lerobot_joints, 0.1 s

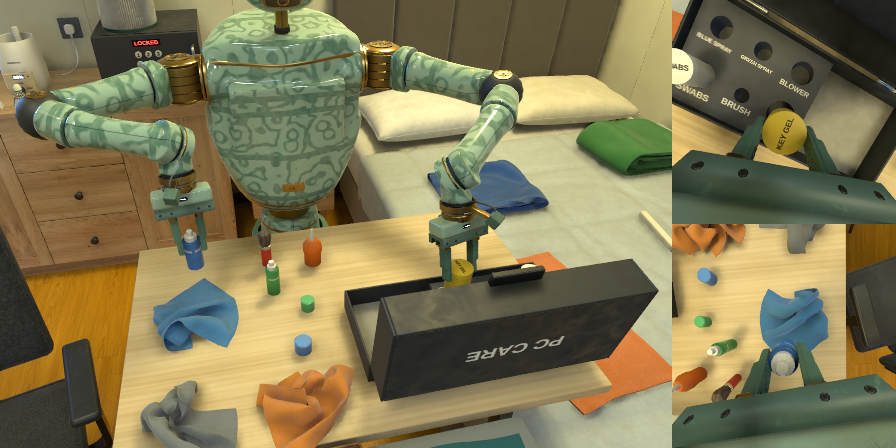R joints 105 61 -96 127 -131 94 -151, 460 -243 164, 26 4 -97, 17 -99 0, 34. L joints 103 47 -104 94 -127 85 -139, 586 282 115, 25 7 -97, 27 -96 0, 52. Torso joints 271. Base. Camera 1304 -125 811, -79 16 -59, 20 98 0
{"right_j1.pos": 104.9, "right_j2.pos": 61.2, "right_j3.pos": -96.0, "right_j4.pos": 126.8, "right_j5.pos": -130.7, "right_j6.pos": 94.4, "right_j7.pos": -151.1, "right_grip.pos": 30, "left_j1.pos": 103.1, "left_j2.pos": 47.4, "left_j3.pos": -103.5, "left_j4.pos": 94.1, "left_j5.pos": -127.4, "left_j6.pos": 84.8, "left_j7.pos": -138.9, "left_grip.pos": 47, "t1.pos": 270.8, "forward.pos": 0.0, "left.pos": 0.0, "turn_left.pos": 0.0}

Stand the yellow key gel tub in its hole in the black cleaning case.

{"right_j1.pos": 104.9, "right_j2.pos": 61.2, "right_j3.pos": -96.0, "right_j4.pos": 126.8, "right_j5.pos": -130.7, "right_j6.pos": 94.4, "right_j7.pos": -151.1, "right_grip.pos": 26, "left_j1.pos": 101.7, "left_j2.pos": 47.1, "left_j3.pos": -103.6, "left_j4.pos": 92.8, "left_j5.pos": -127.6, "left_j6.pos": 83.2, "left_j7.pos": -138.9, "left_grip.pos": 42, "t1.pos": 270.9, "forward.pos": -0.1, "left.pos": 0.0, "turn_left.pos": 0.0}
